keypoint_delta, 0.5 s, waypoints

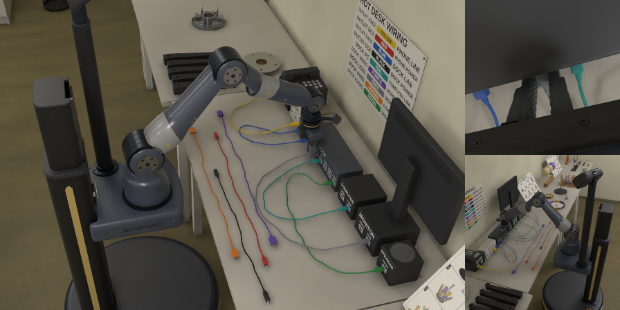R 300 1237 1478, 10 99 3, 26 0 -97, 16. Base. Camera 1280, 1 65 76, 100 -2 0

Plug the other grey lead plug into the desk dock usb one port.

R509500503505500484497500515 B500500500
